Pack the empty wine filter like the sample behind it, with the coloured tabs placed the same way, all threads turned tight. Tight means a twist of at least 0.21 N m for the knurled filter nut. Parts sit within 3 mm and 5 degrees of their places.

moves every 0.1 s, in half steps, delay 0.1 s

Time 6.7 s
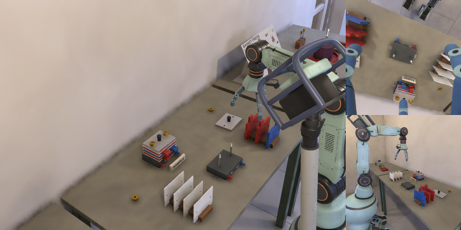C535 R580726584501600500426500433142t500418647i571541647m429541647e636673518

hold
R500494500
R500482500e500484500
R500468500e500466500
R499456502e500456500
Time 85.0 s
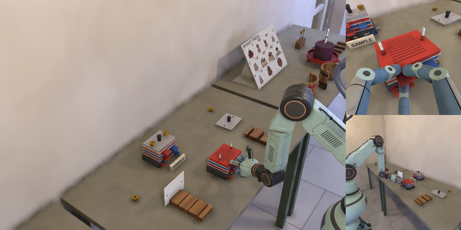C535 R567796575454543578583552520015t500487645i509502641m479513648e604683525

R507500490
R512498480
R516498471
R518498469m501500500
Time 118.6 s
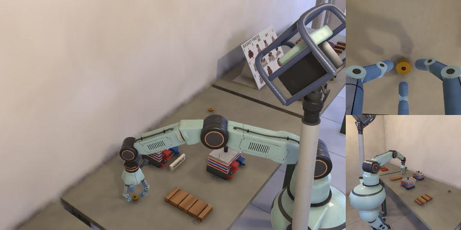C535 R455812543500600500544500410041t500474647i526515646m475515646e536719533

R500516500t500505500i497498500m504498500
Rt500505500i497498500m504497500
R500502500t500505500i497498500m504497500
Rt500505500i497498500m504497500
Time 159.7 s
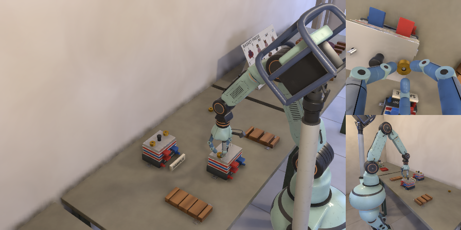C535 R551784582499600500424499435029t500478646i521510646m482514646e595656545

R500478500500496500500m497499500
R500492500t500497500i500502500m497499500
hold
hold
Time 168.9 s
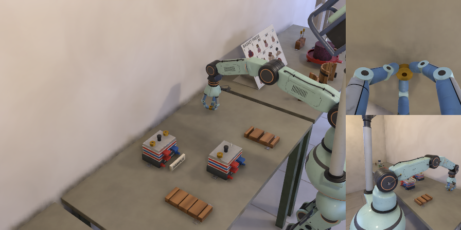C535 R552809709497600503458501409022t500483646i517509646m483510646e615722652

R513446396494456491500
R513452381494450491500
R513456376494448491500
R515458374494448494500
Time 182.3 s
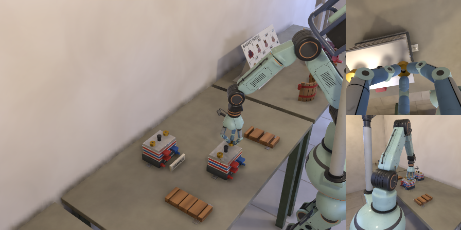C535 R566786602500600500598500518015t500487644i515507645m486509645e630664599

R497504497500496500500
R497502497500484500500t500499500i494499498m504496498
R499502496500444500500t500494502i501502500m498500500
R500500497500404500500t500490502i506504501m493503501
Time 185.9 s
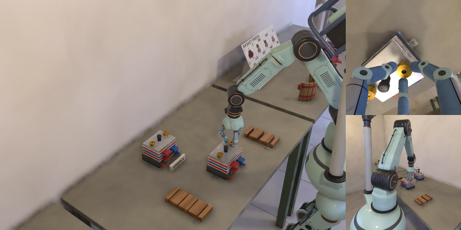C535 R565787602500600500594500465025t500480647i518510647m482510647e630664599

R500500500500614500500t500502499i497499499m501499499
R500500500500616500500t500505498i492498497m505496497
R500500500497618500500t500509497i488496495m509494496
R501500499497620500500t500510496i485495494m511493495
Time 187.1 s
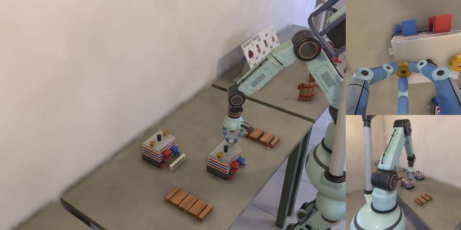C535 R566787602500600500401500485022t500482647i517509647m483509647e630664599

R499502499499620499500
R499502499497618500500
R500500500499620501500
R500500500500620500500
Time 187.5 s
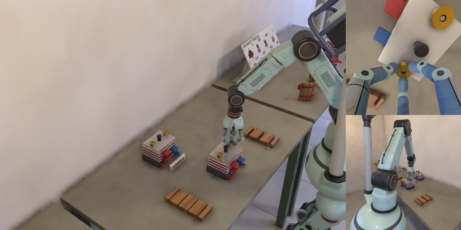C535 R566787602500600500427500568022t500482647i517509647m483510647e630664599

R500500500500618500500
R500502500500618500500
R500500500499618501500
R500500500497620500500
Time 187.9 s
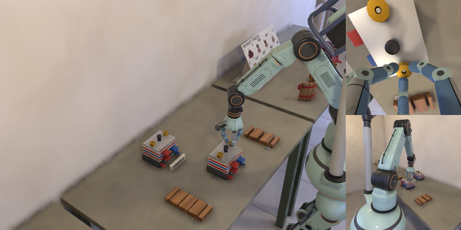C535 R566787602500600500507500600022t500483647i517509647m483510647e630664599

R500502500499620499500
R500502500500618500500
R500500500500618500500t500504498i490498496m508495496
R500500500500610500500
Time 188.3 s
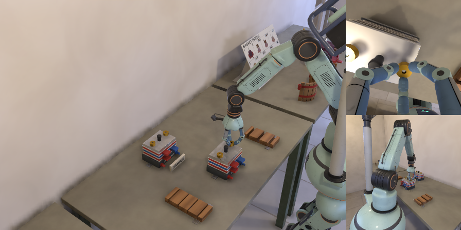C535 R565786602500600500588500547021t500483647i517509647m483510647e630664599

R500502500500568500500
R501502499500524500500
hold
Rm506496497
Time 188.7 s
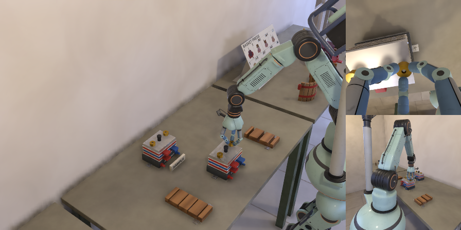C535 R565786602500600500598500518020t500483646i517509647m484509646e630664599

Rt500502499i493499497m504497498
R500500500500496500500t500501500i498500499m501499500
R499500499500486500500t500499500i501501500m499501500
R500500497500446500500t500496500i504502500m497502500
R501498499500404500500t500494500i505502500m495503500
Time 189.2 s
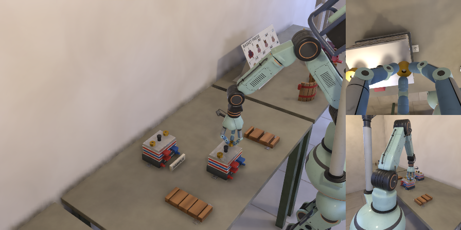C535 R565786602500600500596500527020t500483646i517510647m484509646e630664599

R500498500500384500500
R500500500500382500500t500497500i502501500
R500500500500380500500i501501500m499501501
R500500500501382501500t500499500i500501500
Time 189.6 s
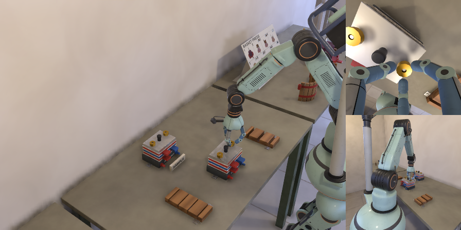C535 R566786602500600500542500591030t500477646i521511647m480511646e630664599

R500500500501382501500
R503500500501380499500
R501500501501382499500
R500500500500382500500
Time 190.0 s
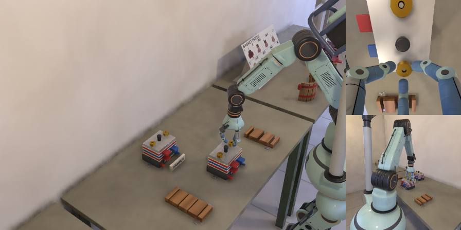C535 R566786602501600500456500590032t500477646i521512647m480512647e630664599

R500500500500382500500
R501500501500382500500
R501500501501382501500
R499500501501380501500
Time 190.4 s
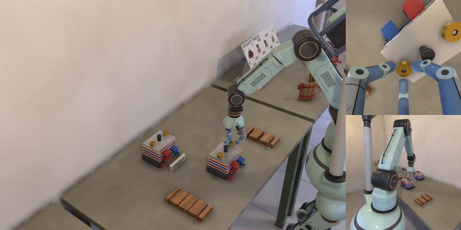C535 R566786602500600500403500522032t500477646i521512647m480512647e630664599

R500500500501380499500
R500500500501382499500
R499500501500382500500
R499500501500382500500
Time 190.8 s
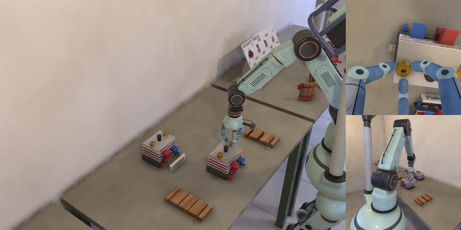C535 R566786602500600500429500429032t500477646i521512647m480512647e630664599

R500500500501382501500
R500500500501380501500
R500500500503382500500
R497502500501382499500
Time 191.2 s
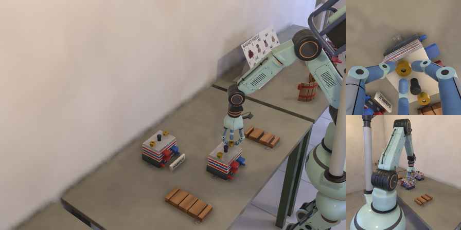C535 R566786602500600500511500401032t500477646i521512647m480512647e630664599

R499502499500382500500
R500502500500380500500
R500504500501382501500
R499506499501390501500
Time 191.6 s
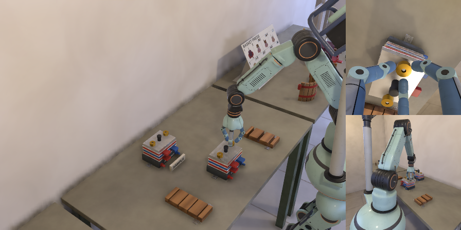C535 R565787602500600500585500447031t500477646i521512647m480512647e630664599

R500504500500432500500
R500500500500476500500
hold
hold
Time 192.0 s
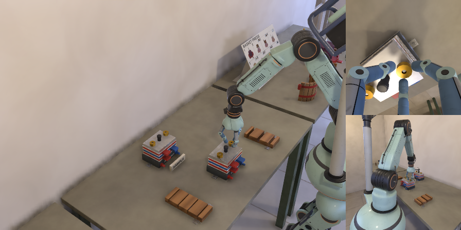C535 R565787602500600500597500474031t500477646i521512647m480512647e629664599

R500500500500504500500t500504500i496497500m504497500
R500500500500514500500
R500500500500554500500t500504500i496497500m504497500
R500500500500594500500t500504501i499500500m502499500
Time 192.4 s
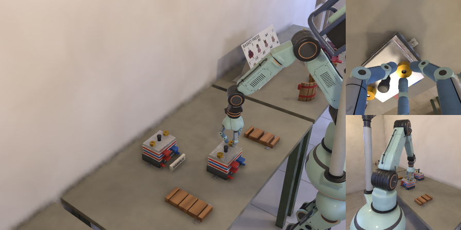C535 R565787602500600500594500465025t500480646i519510647m482510647e629664599

R501500501500614500500t500501499i496499498m503498498
R501500501499618499500t500504498i491497496m507495496
R500502500499620499500t500507496i487495494m511493494
R500500500500618500500i489497495m510493495
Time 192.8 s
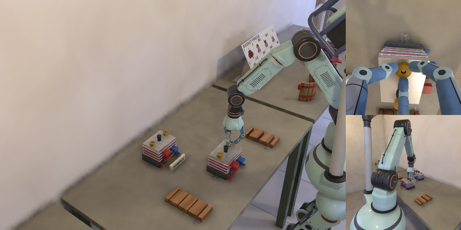C535 R566787602500600500525500403022t500481646i518508646m484510646e629664599

R500500500500618500500t500503498i492499497m506495497
R500500500499618501500t500503499
R500502500499620501500i493500498
R500502500499620499500
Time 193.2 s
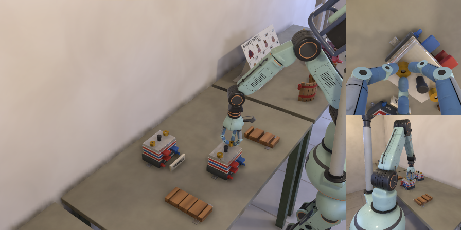C535 R566787602499600500450500413021t500482645i517508646m484509646e630664599

R500502500499620499500
R500502500500618500500
R500502500500618500500
R500502500497618500500
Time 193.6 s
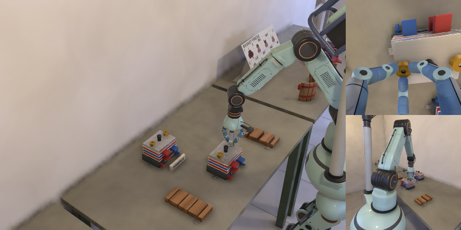C535 R566787602500600501401500485021t500482646i516509646m484509646e630664599

R500502500497620500500
R500502500500618500500
R501502499500618500500
R501502499500618500500
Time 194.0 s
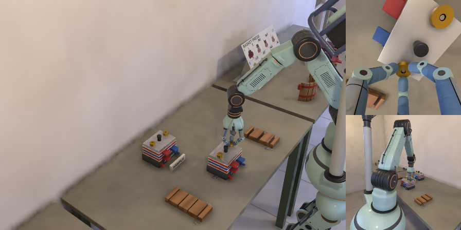C535 R566787602500600500434500576021t500482646i516509646m484509646e630664599

R500502500499620499500
R499502499497618500500
R500502500499618501500
R500502500500618500500m507495497
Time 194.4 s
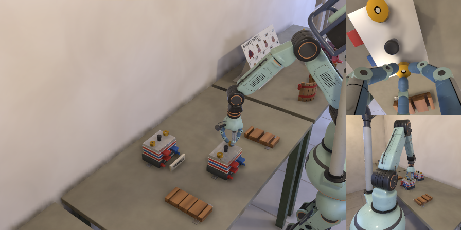C535 R566787602500600500518500598020t500483645i516509646m484509646e630664599

R499502499499618499500
R499502499499618499500
R500502500500620500500
R500502500500612500500
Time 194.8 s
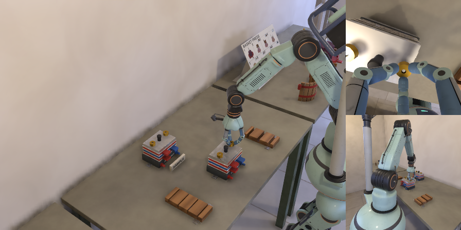C535 R565787602500600500582500557020t500483645i516509646m484509646e629664599

R499502499500568500500
R499502499500524500500
Ri495497498m505497498
Rt500503499i493496497m506497497
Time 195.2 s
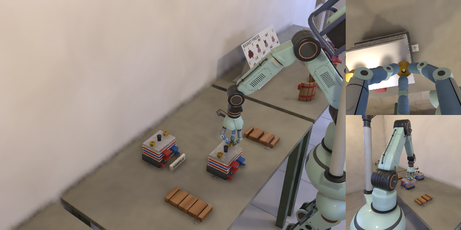C535 R566786602500600500598500518017t500484645i515509645m486508645e629664599

Rm506497497
R499502499500496500500t500499500i496498499m503499499
R499500499500486500500t500494501i502501500m498502500
R499498499500446500500t500491502i506503501m494504501
R499498499500404500500i507503502m493505502
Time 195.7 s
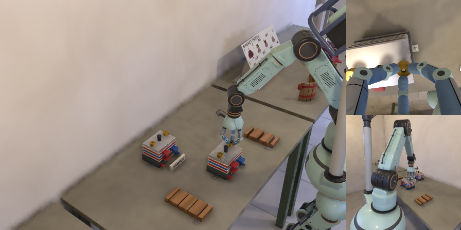C535 R565786602500600500596500527019t500482645i515509645m486508645e630664599

R500498500500386500500t500496501i505503501m495503501
R501498501500384500500
R503500500500384500500i500501500
R501500499500384500500
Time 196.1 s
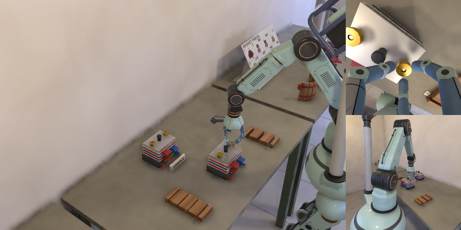C535 R566786602500600500544500590032t500476646i521512647m480512646e630664599

R500500500500384500500
R500500500500384500500
R500500500500384500500
R500500500500384500500
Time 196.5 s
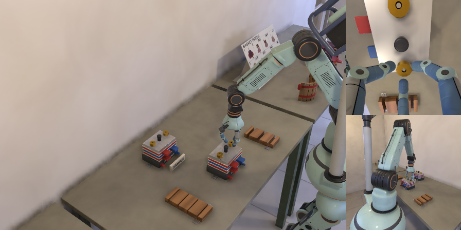C535 R566786602500600500449500586032t500476646i521512647m480512646e630664599

R501500501501384501500
R501500501501382501500
R501500501501382499500
R500500500501384499500
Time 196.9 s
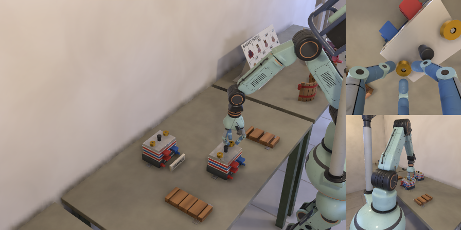C535 R566786602500600500403500526032t500476646i521512647m480512646e630664599

R500500500500384500500
R499500501500384500500
R499502501500386500500
R500504500501384501500
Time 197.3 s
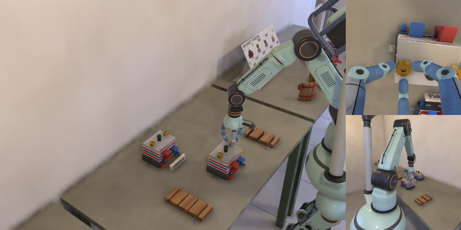C535 R566786602500600500418500443032t500476646i521512647m480512646e630664599

R500504500501382501500
R500504500501392499500
R499504501501432499500
hold
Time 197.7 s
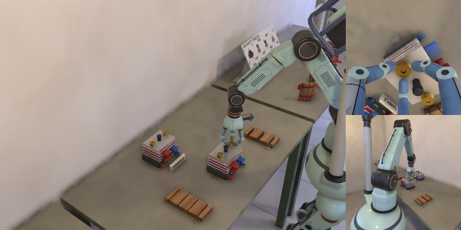C535 R566787602500600500488500401032t500476646i521512647m480512646e629664599

R500500500
hold
Rt500505500i496497500m504498500
R500500500500502500500
R500500500500512500500t500505500i496497500m504498500
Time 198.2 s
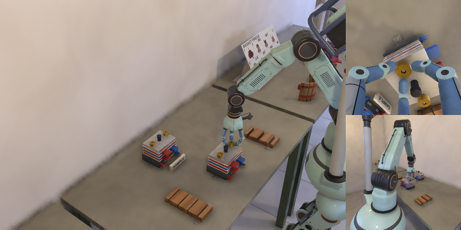C535 R566787602500600500489500401030t500477647i520512647m480512646e629664599

R501500499500554500500t500505500i495497500m500499500
R501500499500594500500t500502499i497499499m502498499
R501500499499612501500t500505498i493497497m506495497
R501502499499618501500t500505497i493497496m508496497
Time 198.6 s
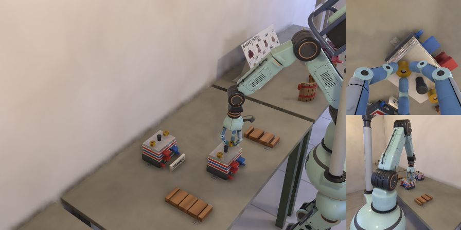C535 R566787602500600500453500412023t500481647i517510647m482510647e630664599

R500502500499616499500t500506497i492496496
R500502500499618499500
R501502499500618500500t500504499i494497498m505496498
R501504499500616500500i494498498m505496498
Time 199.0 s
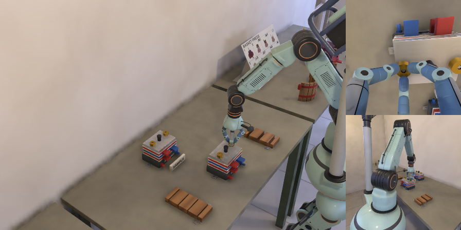C535 R566786602500600500400500491015t500486644i515507645m486509645e630664599

R500504500497616500500t500502499i493497497m505495497
R500504500497616500500t500503499i492497497m507495497
R501504499499616499500t500504499i491496496m508494496
R501504499500616500500
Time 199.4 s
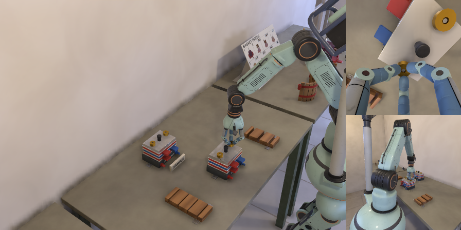C535 R566786602500600500422500563014t500487644i515506646m487509645e630664599

R501504499500616500500t500504498i490496495
R500504500499618499500
R500504500499616499500
R500504497500618500500
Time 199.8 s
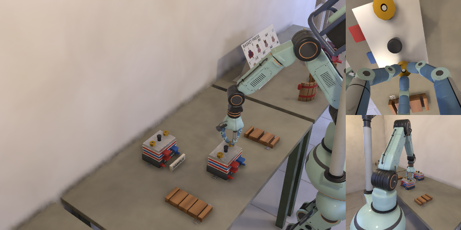C535 R566786602500600500498500600014t500487645i515506646m487509645e630664599

R500504497500616500500
R500504500499618501500
R500504500499618501500
R499504499499608499500
